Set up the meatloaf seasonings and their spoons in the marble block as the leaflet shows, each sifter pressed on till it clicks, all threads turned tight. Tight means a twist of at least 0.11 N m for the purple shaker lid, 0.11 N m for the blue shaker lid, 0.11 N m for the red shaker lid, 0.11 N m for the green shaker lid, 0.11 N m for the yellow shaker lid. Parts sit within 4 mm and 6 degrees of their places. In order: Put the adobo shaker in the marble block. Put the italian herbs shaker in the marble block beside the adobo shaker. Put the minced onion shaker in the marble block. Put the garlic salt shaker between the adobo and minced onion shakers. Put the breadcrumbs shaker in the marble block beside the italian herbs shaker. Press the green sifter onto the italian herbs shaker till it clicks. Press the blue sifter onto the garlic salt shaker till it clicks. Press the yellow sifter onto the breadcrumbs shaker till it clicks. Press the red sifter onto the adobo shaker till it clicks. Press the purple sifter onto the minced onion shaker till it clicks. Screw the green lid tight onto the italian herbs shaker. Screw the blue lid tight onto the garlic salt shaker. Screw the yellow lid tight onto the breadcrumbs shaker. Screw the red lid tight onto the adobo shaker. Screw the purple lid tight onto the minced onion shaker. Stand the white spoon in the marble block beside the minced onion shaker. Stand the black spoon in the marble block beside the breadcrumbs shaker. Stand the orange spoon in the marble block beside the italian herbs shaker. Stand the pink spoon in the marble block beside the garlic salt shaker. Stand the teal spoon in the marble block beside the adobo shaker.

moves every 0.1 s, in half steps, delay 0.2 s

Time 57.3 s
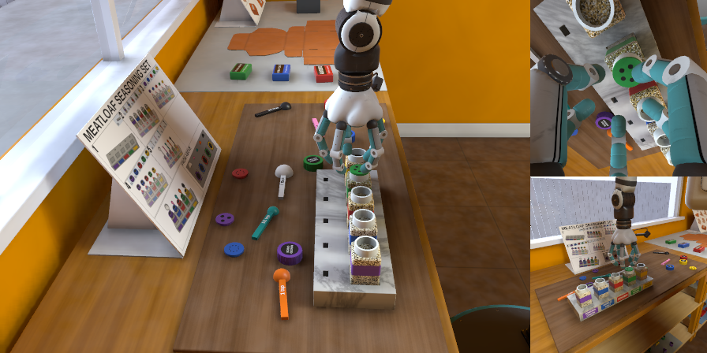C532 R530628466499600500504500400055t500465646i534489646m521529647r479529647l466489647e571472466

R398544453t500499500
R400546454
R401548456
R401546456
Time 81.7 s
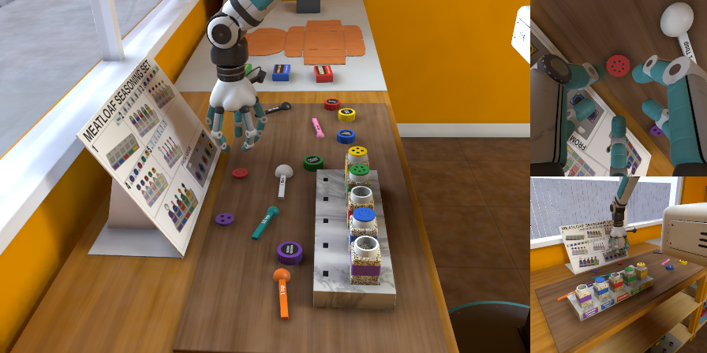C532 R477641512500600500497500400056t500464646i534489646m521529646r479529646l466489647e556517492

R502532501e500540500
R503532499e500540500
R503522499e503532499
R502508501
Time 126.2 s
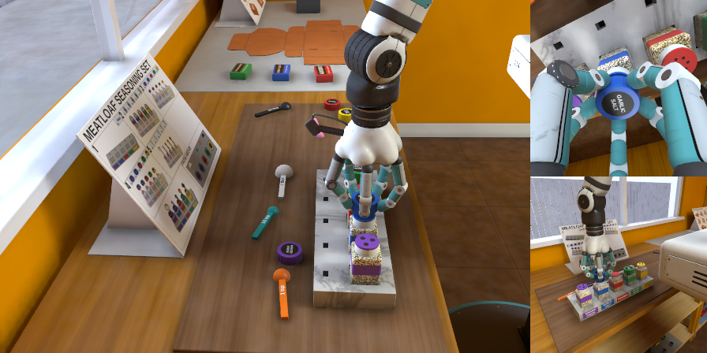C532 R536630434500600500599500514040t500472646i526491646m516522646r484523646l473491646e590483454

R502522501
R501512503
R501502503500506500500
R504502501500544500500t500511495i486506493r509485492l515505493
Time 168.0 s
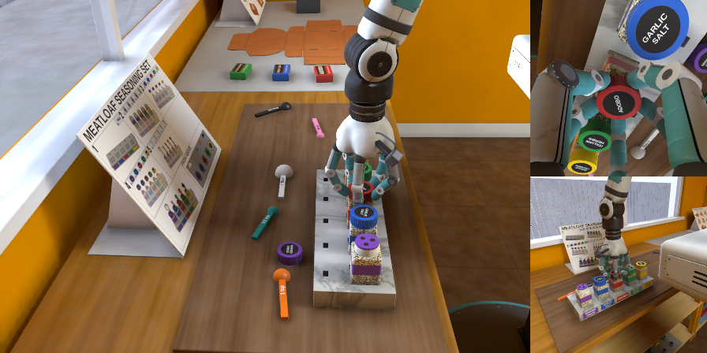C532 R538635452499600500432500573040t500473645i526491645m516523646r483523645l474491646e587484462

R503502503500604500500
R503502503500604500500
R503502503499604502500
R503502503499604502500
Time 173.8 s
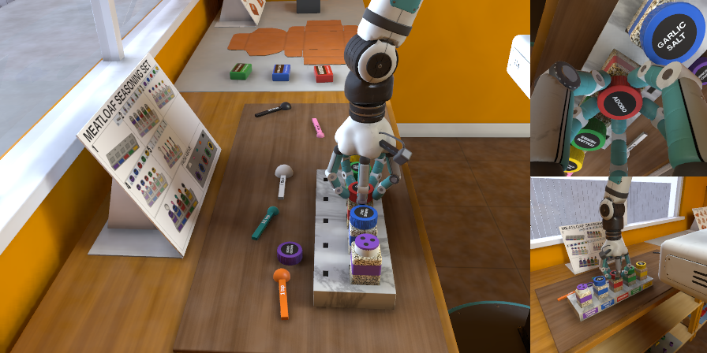C532 R538636452500600500421500561041t500473646i527491646m517524646r483523646l474492646e587484462

R501498503499602502500
R501498503499604502500
R501498503499604502500
R501498503500602500500l511502495
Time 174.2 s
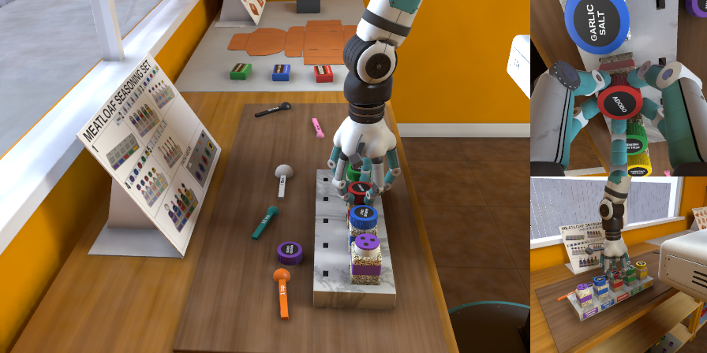C532 R538636452500600500487500599041t500473646i527491646m517524646r483523646l474492646e586484462

R501498503500602500500
R501498503500604500500
R503498503500604500500i491510496m488495496r502487496l511498496
R503498503500594500500i494514496m485498496r498484495l513494496
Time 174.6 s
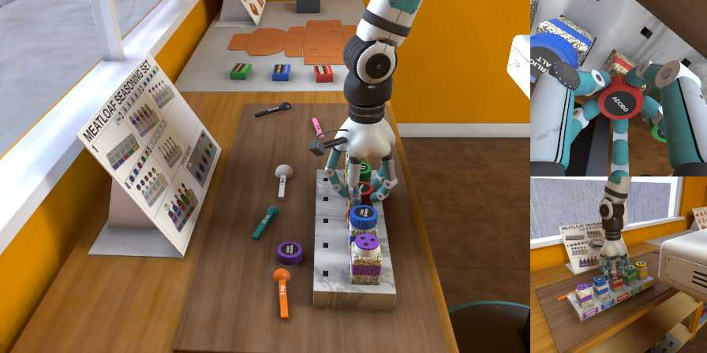C532 R538636452500600500560500580041t500473646i525486646m521521646r488526646l473495645e586484462

R504498501500558500500i496515496m484502496r495482495l515490495
hold
R504498501502506501500
hold
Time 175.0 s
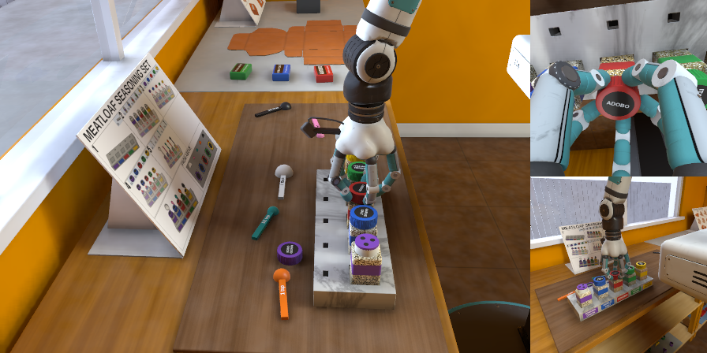C532 R538636452500600500592500539040t500472647i525488646m519521645r487525646l472494646e586484462

R501498503i491507496m495495498r498486496
Rt500507497i494505497m497496498r500490497l509499496
Rt500502499i498501499m499499499r500497499l503499499
Rt500499500i501500500m500501500r500501500l499500500
hold
Rt500499500i501500500m500501500r499500500
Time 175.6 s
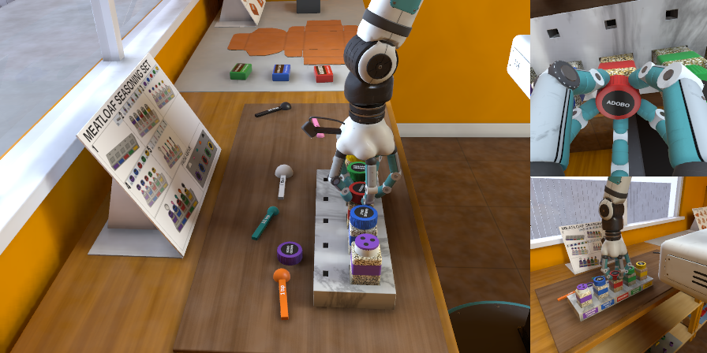C532 R538636452500600501592500538041t500471647i528492646m515524645r486524646l472493646e586484461

Ri501500500r499500500l500499500
Rt500497500i503499500m502503500r497502500l497498500
Rt500494500i505498500m505505501r494504500l494496500
Rm506504501
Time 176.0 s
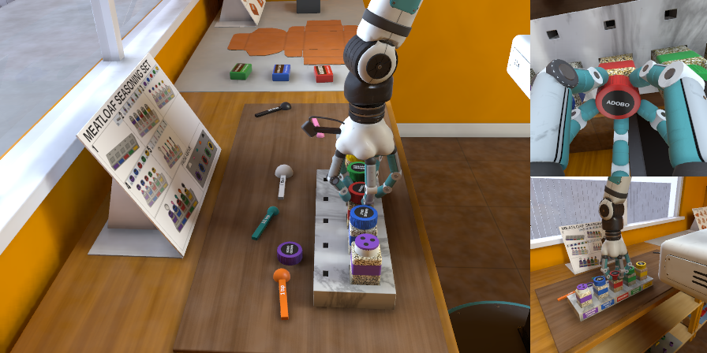C532 R538636452500600501593500537045t500469647i530492646m515526645r485526646l470492646e586484461

Rt500497499i503498500r496502500
Rm502500501
Rl498498501
R502496501
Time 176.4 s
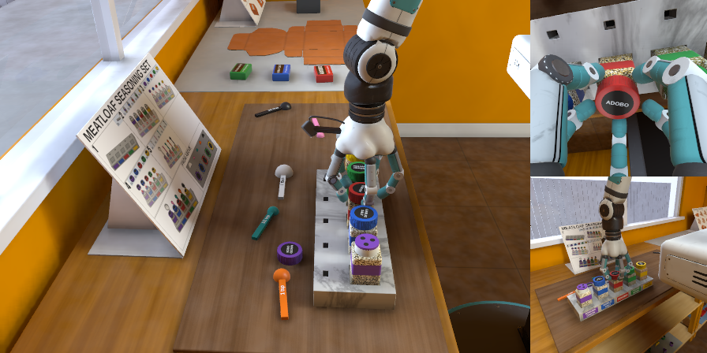C532 R538636452500600500593500537056t500464646i534489646m521530646r479529646l466490646e587484461

R502480501l498497501
R502464501l498498501
R503454503l500500501
R503454503l501501500
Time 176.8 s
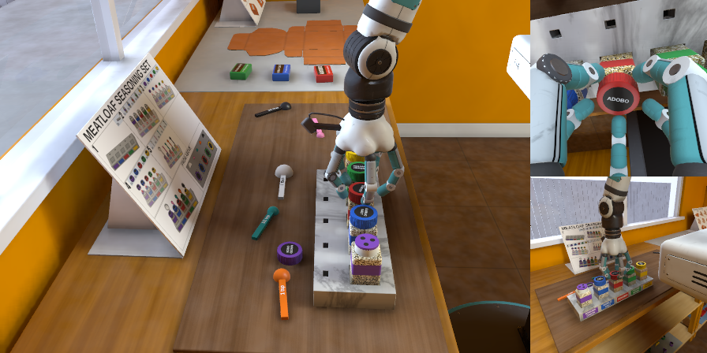C532 R538632452500600501593500537056t500464646i534489646m521529647r479529646l465488647e590482462

R501472503
hold
hold
hold
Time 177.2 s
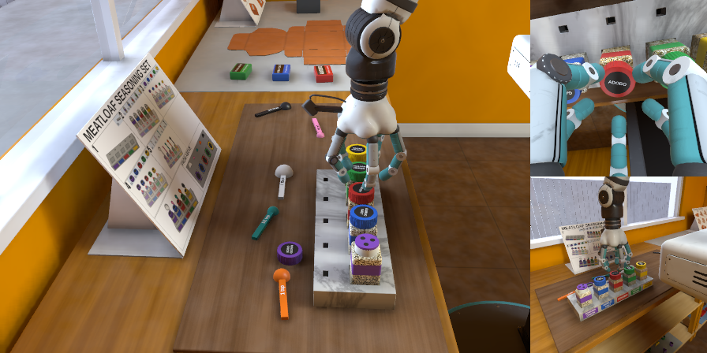C532 R538626452500600501593500537056t500464646i534489646m521529647r479529646l465488647e594479463

R478496490500498500500t500501501i499500501m499498500r501499501l503501500
R450496479499494502500t500504501i496501501m497496500r502496501l506502500
R422518469500486500500t500505500i496501500m497496500r503496500
R403544463498476499500t500506500i494502500m497496500r503495500l506502500
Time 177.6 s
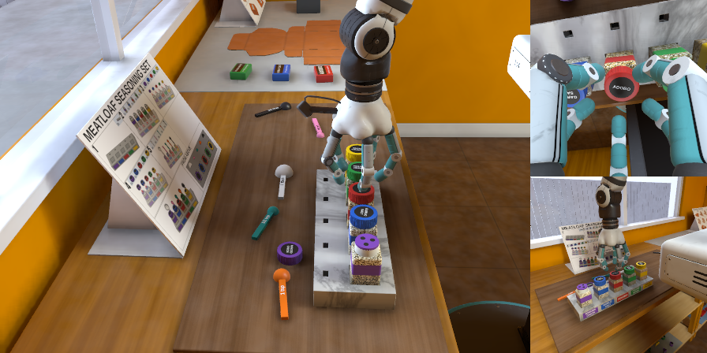C532 R532626449499600501592500539053t500465647i533489647m520528647r480528647l468489647e591481462

R395560461498472499500t500506500i494502500m497495500r504495500l506502500
R403564461499472502500t500505500m497496500r503495500l506502500
R429560472499478502500t500506500i494502500m497495500r504495500l506502500
R455550483499484502500t500506500i494502500m497495500r504495500l506502500
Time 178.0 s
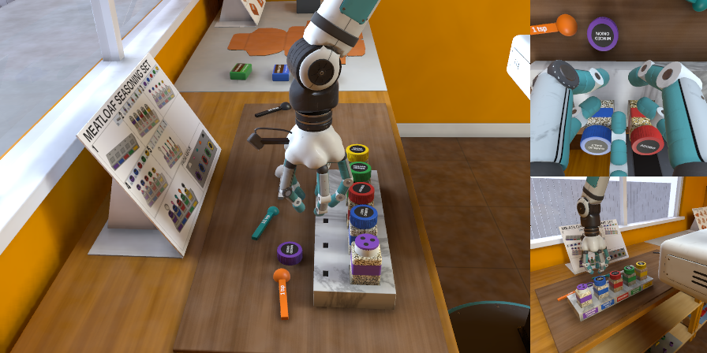C532 R510638441501600500583499556039t500472647i527491647m516523647r484522647l475491647e574497456

R479528493t500506500i494502500m497495500r504495500l506502500
R496508499t500506499i494502499m497495499r504495499l506502499
Rt500506499i494502499m496495499r504495499l506502499
R501498503499500502500t500505500i494502500m497496500r503495500l506502500
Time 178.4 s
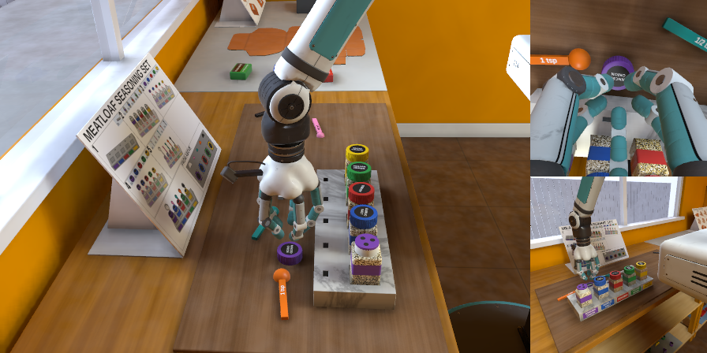C532 R504645438500600501578499562026t500480647i520494647m513517647r488517647l481494647e568505454

R501498503t500504500m497497500r503496500l505502500
Rt500504500i495501500m497496500r503496500l505502500
Rt500505500i494502500m497496500r503495500l506502500
R502498501i494502500m497496500r503495500l506502500
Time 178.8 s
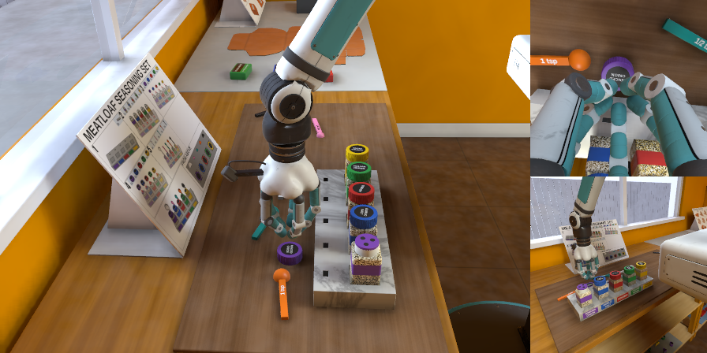C532 R504645439500600500578500562014t500485646i515495647m509513647r492512647l488496647e568504454

Rt500505500i494502500m497496500r503495500l507502501
Rt500506500i492502501m497495500r505493501l508503501
Rt500506499i492503501m496495499r505493501
Rt500508498m495493501
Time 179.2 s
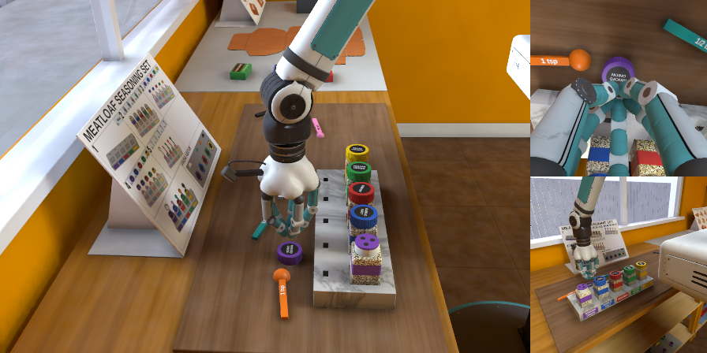C532 R504645438500600500578500562008t500488648i510497649m507510648r494510650l490497651e568504454

R501506503t500507496i489503495m495493496r506490495l511503495
R501528503t500508496i488504495m494492494r508488494l512504495
R504544501i488504494
R504546501t500508496i489504495
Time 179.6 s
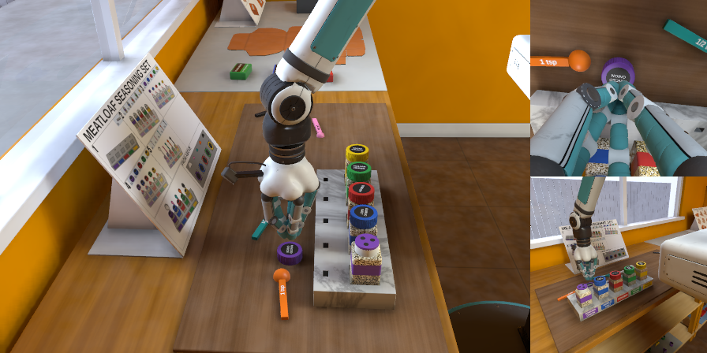C532 R504648438500600500578500562005t500489649i509497651m506509650r494508652l491497651e567506454

R497534501l510504495
R482516502r507490494l509504495
R477506505i491504495r508490494
R484492503t500507496
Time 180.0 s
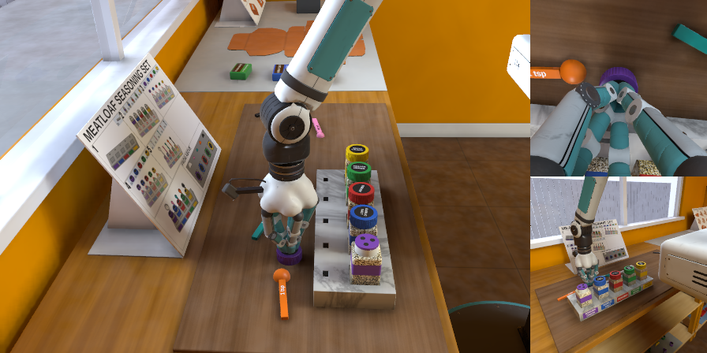C532 R502654438500600500578500562005t500489649i507498651m507509649r495508651l493497651e564512453

R497474503l508504496
R502458501i491503495m494492494
R504458501t500506496r508490494
Rl507505497
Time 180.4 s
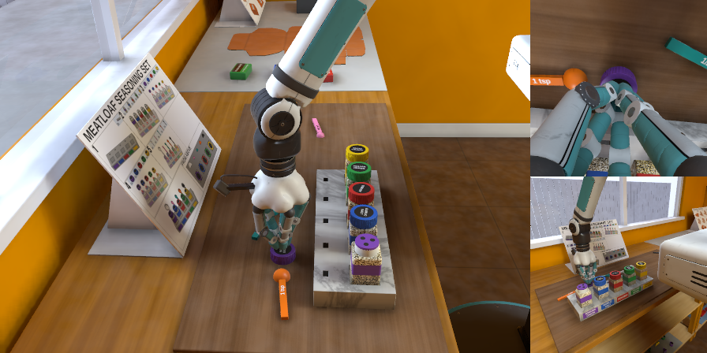C532 R500650439500600500579500562005t500489649i507498651m508509649r497508651l493497651e565509454

R501494503i491504496m494492495
Rr508491494
Rt500506496i492505496m494492495l507505496
R502498501500484500500t500504497i493505497m495494496r506493496l505504496
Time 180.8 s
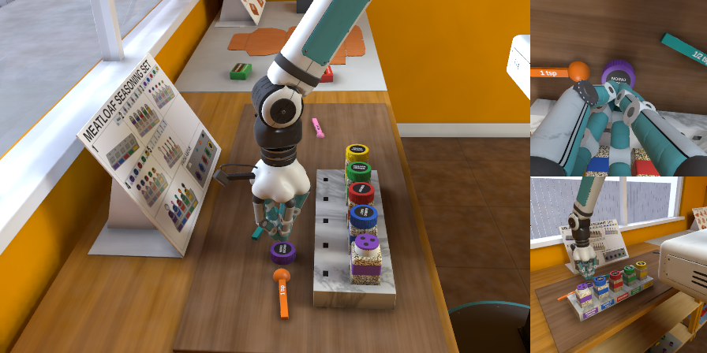C532 R500647439500600500579500562005t500488648i507497651m510509649r498507650l492497651e566508454

R502498501500446500500t500493499i505501500m501503498r498503501l493501500
R502500501500416500500t500481500i521496499m510516499r488517500l477495499
R503500503500404500500t500475499i528494496m514520498r483523497l470493496
R503500503500402500500t500479499i523494497m512517499r484521496l475492497
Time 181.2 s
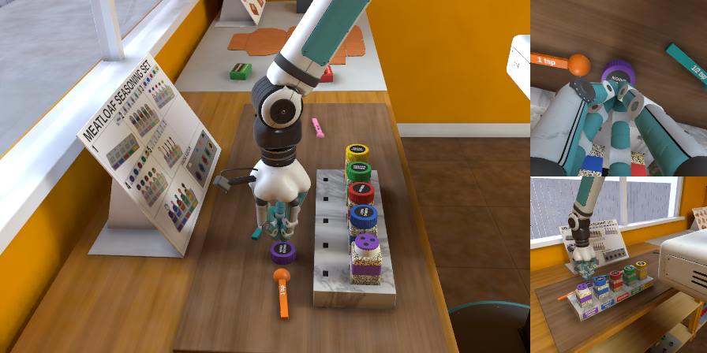C532 R500647439500600500551500586015t500481647i511497651m513512648r497509651l485497651e566508454

R501500503500404500500t500489499i515495497m506510499r488515497l486495497
R502500501498404499500i507497499r493507499l495497499
R502500501498402499500t500500499l500499499
R503500503500402500500t500501500r498501500
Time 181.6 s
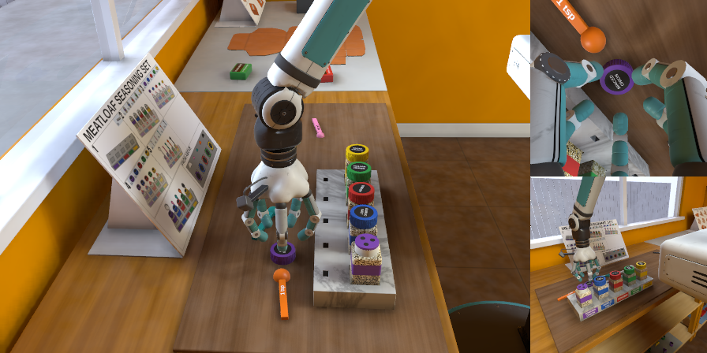C532 R500648439500600500480500598058t500461647i534491647m523529647r481529647l462489647e566508454

R503500503499404502500i500499500m499501500
R502500501499404502500l501500500
R502500501500402500500t500501500r499500500
R504500501500402500500
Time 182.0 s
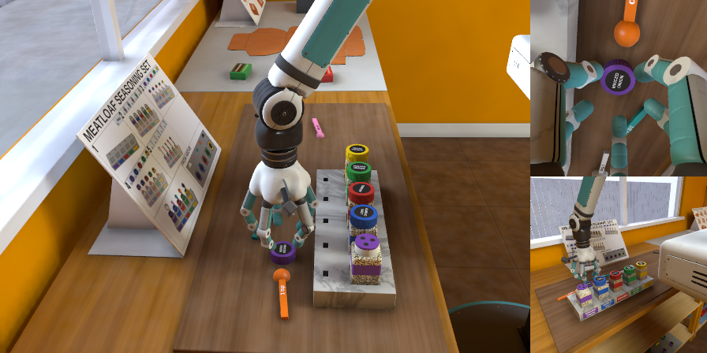C532 R500648439499600500419500559058t500462647i535489647m523530647r480529647l463489647e566508455

R501500503500404500500
R501500503500404500500t500501500i500499500l501499500
R504502501500404500500
R504500501502418501500l501500500
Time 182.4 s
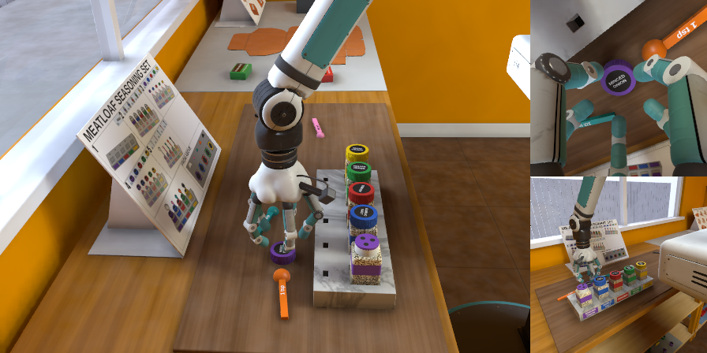C532 R501649439500600500401500488058t500462646i535489647m522530647r479529647l464489647e565508455

R502498501502456501500
R502498501500488500500
R501498503
hold
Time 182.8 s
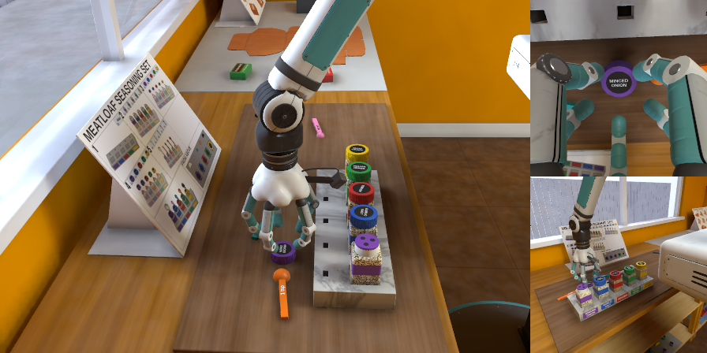C532 R501649439500600500412500452058t500463646i535488647m522530647r479529647l465489647e565509454

R502506501
R502526501
R500542500
R502544501
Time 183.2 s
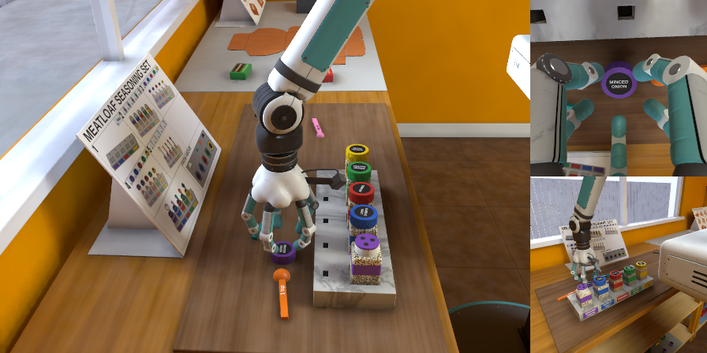C532 R501652439500600500412500452058t500463646i535488647m522530647r479529647l465489647e564511454

R502532501
R502514501
hold
hold
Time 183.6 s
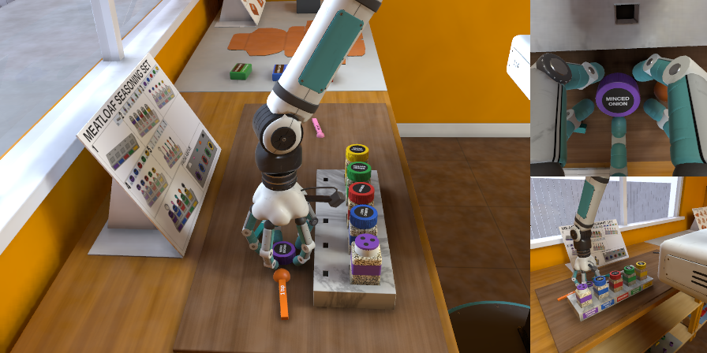C532 R500659439500600500412500452058t500463646i535488647m522530647r479529647l465489647e561516453

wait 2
Rt500501500i498501500m499500500r501499500l501500500
Rt500504500i495502500m497497500r503496500l504501500
Rt500505500i495502500m497496500r503495500l505501500
Rt500505500i495502500m497496500r503495500l505502500
Rt500505500i495502500m497496500r503496500l505502500
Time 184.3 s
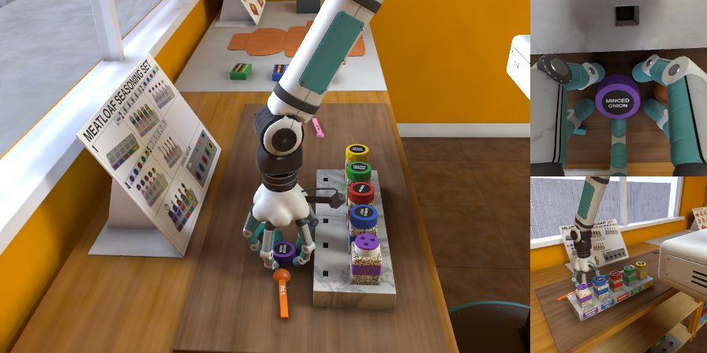C532 R501659439500600500412500452053t500465646i532489647m521529647r480527647l467489647e561516453

Rt500504500m497496500l504502500
Rt500504499i493502498m496495498r504494498l506502498
Rt500510495i484505492m491488493r510486492l515505493
R501496503t500514493i479507488m488484490r513481488l520506489
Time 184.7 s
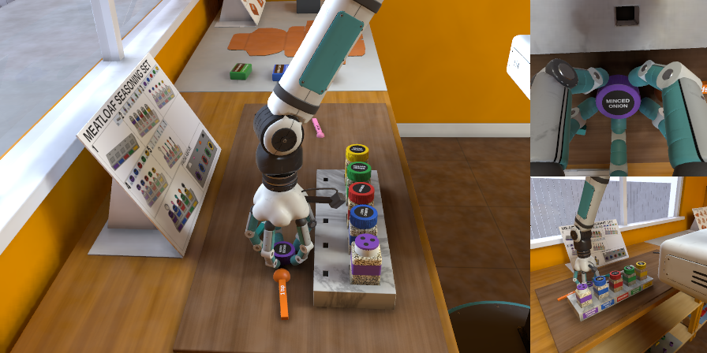C532 R501659439500600500412500452043t500470647i528491647m517524647r483524647l472491647e561516453

R504476499499494502500t500512495i482506491m491487493r511484491l517505492
R509448497499484502500t500511495i483505492
R518434491500454500500r511484491
R528436486501424498500
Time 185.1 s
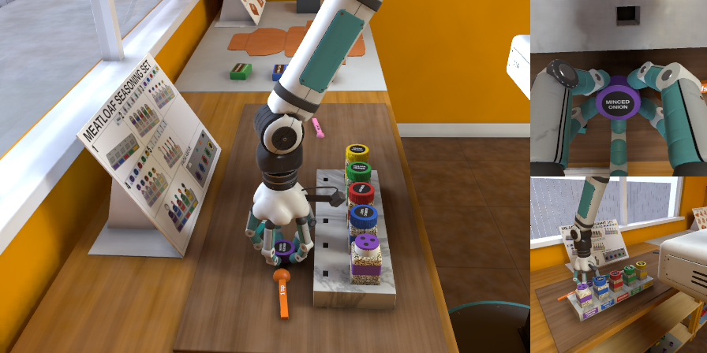C532 R501656438499600500414499449040t500472646i527492646m516522645r484522646l473491646e564511453

R532444481500408500500
R534452480500404500500
R535458478500404500500
R535464478500404500500
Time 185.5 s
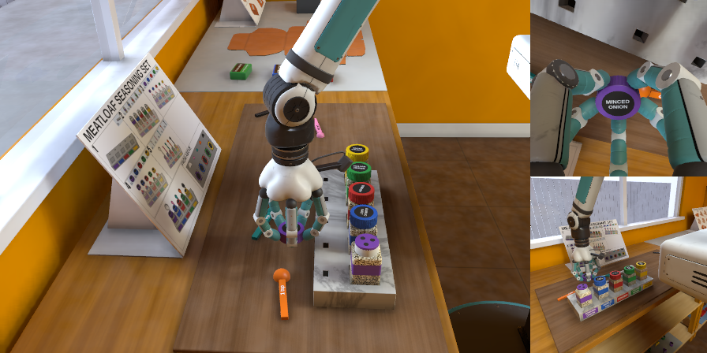C532 R507643435499600500456499410040t500472646i527492646m516522645r484522646l473491646e571501452

R537468479501404498500
R537468479501406498500
R537470477500406500500
R539472477500404500500
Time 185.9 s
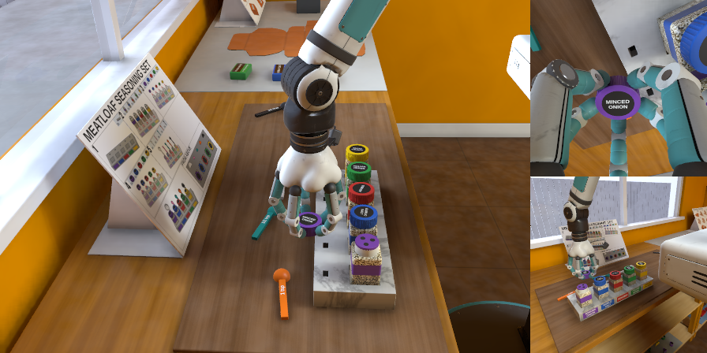C532 R514635429500600500527500404040t500472646i527492646m516522645r484522646l473491646e578494451

R540474475500404500500
R541474474500404500500m491489494
R545474473500404500500
R547474472500406500500
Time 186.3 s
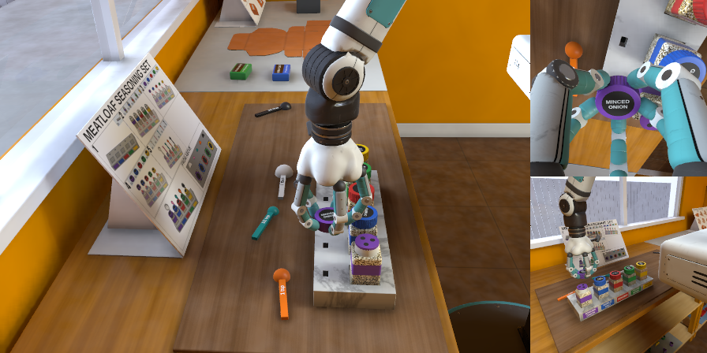C532 R522630423500600500584500446040t500472646i527492646m516522645r484522646l473491646e585489449

R547484472500412500500
R545496473500422500500
R529502482500450500500
R512500496498480499500
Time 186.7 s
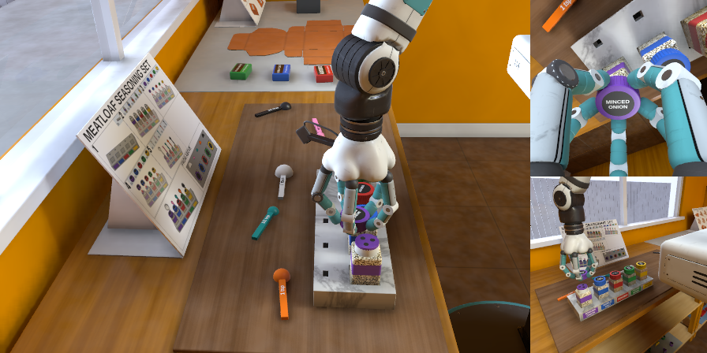C532 R532626417499600500599501513040t500472646i527492646m516522645r484522646l473491646e591485447

hold
R501498503
hold
R502508501
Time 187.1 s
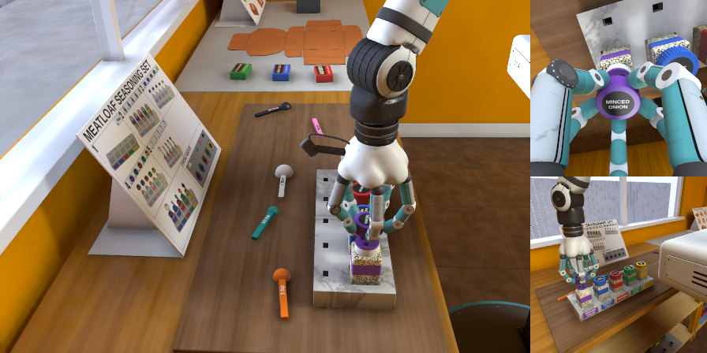C532 R535626415500600499596501528040t500472646i527492646m516522645r484522646l473491646e592484446

R501520503
R501526503
R501526503
R502524501
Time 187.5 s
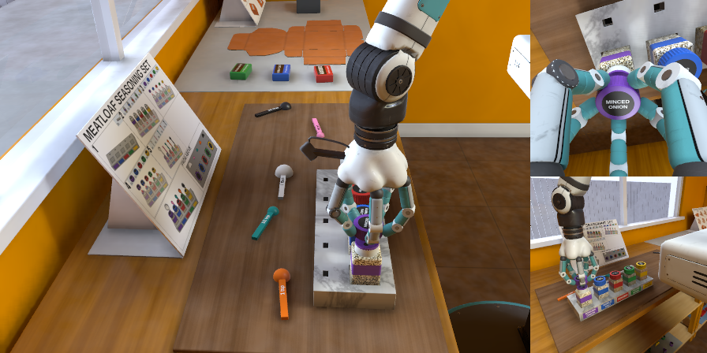C532 R535629415500600499596500528040t500472646i527492646m516522645r484522646l473491646e589486445

R502522501
R502514501
R501504503500504500500
R501500503500536500500
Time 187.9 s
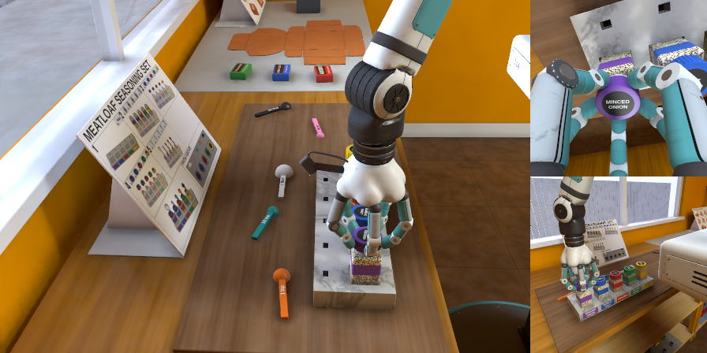C532 R534635415500600499596500528040t500472646i527492646m516522645r484522646l473491646e587489444

R501502503500576500500i482504491r511483490l517505492
R501502503500598500500
R501500503500604500500
R501500503500604500500
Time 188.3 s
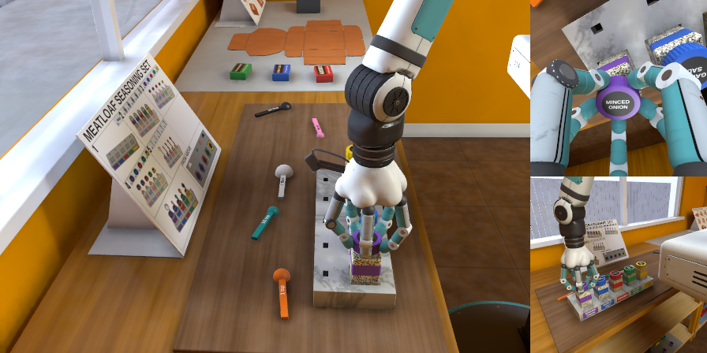C532 R534635415500600499600500491040t500472646i526491646m516522645r484522646l473492646e586489444

R501502503500604500500
R501500503500604500500
R501500503500604500500
R502502501500604500500
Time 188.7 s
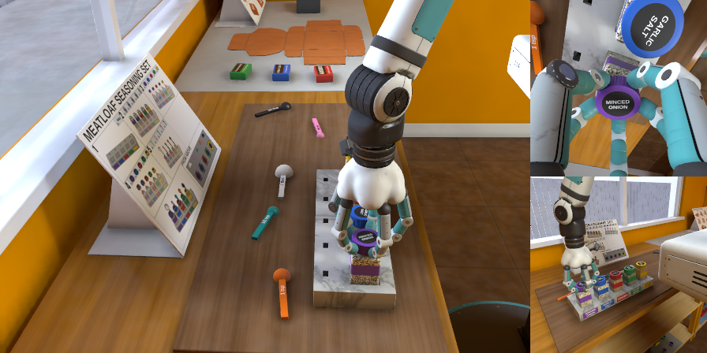C532 R534635415499600500564500423040t500472646i526491646m516522645r484522646l473492646e586489444

R502502501500604500500
R501500503500606500500
R501500503498606499500t500512494i482506491m490489494r511482490l518505491
R501502503498604499500
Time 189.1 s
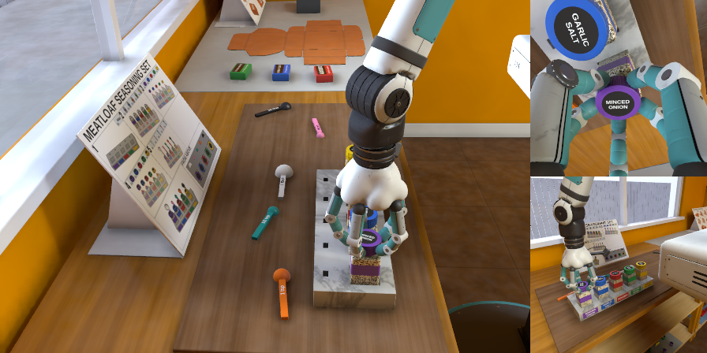C532 R534635415499600500490500400040t500472646i526491646m516522645r484522646l473492646e586489443

R503500503500604500500
R503500503500604500500t500513494i480506490m489488493r512481489l519505491
R501502503500604500500t500514494i479506489m489487492r512480488l520505490
R501500503500604500500
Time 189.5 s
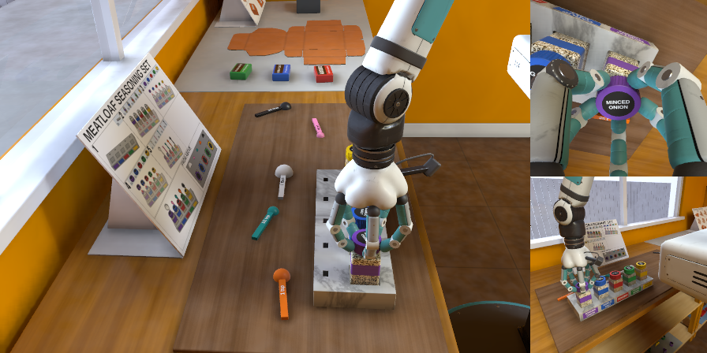C532 R534635415500600500422500437040t500472645i527492646m516523645r484522646l473492645e586489443

R503500503498604499500l520506490
R503500503498604499500
R503500503500604500500
R501500503500602500500
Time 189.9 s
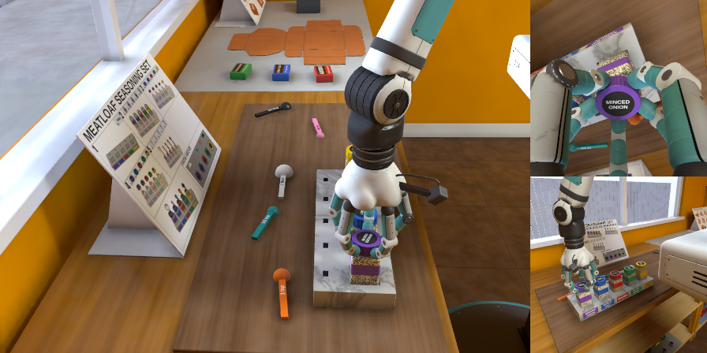C532 R534636415500600500401500511039t500472645i526492646m516522645r484522646l473491645e586489443

R503500503500602500500t500513494i480505490m489488494r512481489l519506491
R503500503500604500500
R504500501500604500500
R504502501500604500500
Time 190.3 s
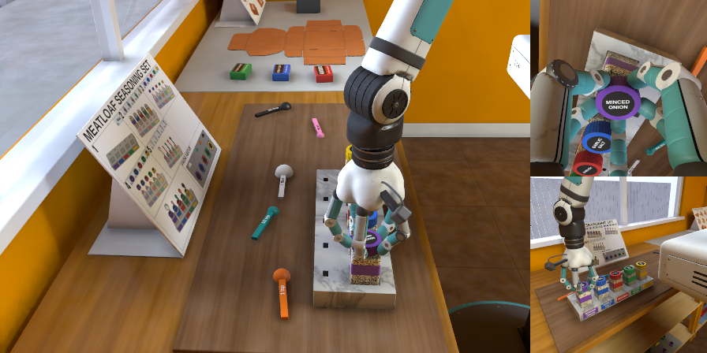C532 R534636415500600500437500578039t500472645i526492646m516522645r484522646l473491646e586490443

R503502503500604500500
R503500503500602500500
R504500501500602500500t500512494i481505490m490489493r511482489l518505491
R504502501500604500500
